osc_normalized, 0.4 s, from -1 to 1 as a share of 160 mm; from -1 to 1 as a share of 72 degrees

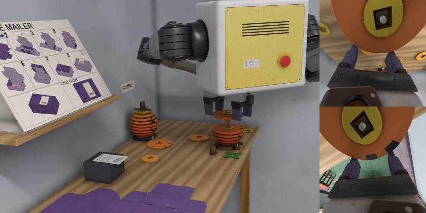R 326 -161 156, -1 -1 -100, 49 -87 0, 71. L 457 -89 158, 1 0 -100, -48 88 0, 71. Base. Camera -1031 609 592, 93 -27 -24, -29 -95 -5

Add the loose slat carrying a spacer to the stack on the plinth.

[-0.003, 0.001, -0.229, 0.000, 0.000, 0.000, -0.50, 0.000, -0.003, -0.228, 0.000, 0.000, 0.000, -0.50, 0.000, 0.000, 0.000]
